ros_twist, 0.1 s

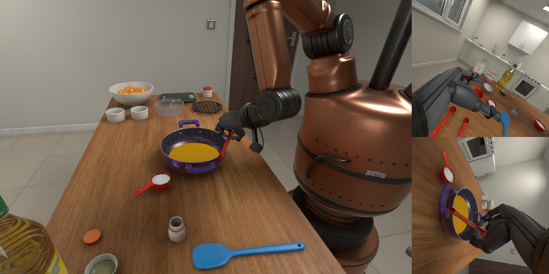R 334 -328 177, -44 -21 -87, 15 -98 16, 4, tips 14 26 90, 15 48 92, 5 37 56, -8 35 50. L 576 72 210, -5 -98 -18, -100 5 0, 81, tips 13 10 103, 18 -89 104, 3 -89 105, -11 -90 102. Camera 853 -67 501, -73 -48 -49, -56 83 2

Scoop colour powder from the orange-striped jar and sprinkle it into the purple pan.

right_twist: {linear: {x: 0.134, y: -0.025, z: 0.010}, angular: {x: -0.21, y: 0.26, z: 0.61}}
right_gripper: {position: 0.000}
right_thumb: {thumb_x: 0.000, thumb_y: 0.000, thumb_z: 0.000}
right_index: {index_x: 0.000, index_y: 0.000, index_z: 0.000}
right_middle: {middle_x: 0.000, middle_y: 0.000, middle_z: 0.000}
right_ring: {ring_x: 0.000, ring_y: 0.000, ring_z: 0.000}
left_twist: {linear: {x: 0.000, y: 0.000, z: 0.000}, angular: {x: 0.00, y: 0.00, z: 0.00}}
left_gripper: {position: 0.081}
left_thumb: {thumb_x: 0.000, thumb_y: 0.000, thumb_z: 0.000}
left_index: {index_x: 0.000, index_y: 0.000, index_z: 0.000}
left_middle: {middle_x: 0.000, middle_y: 0.000, middle_z: 0.000}
left_ring: {ring_x: 0.000, ring_y: 0.000, ring_z: 0.000}
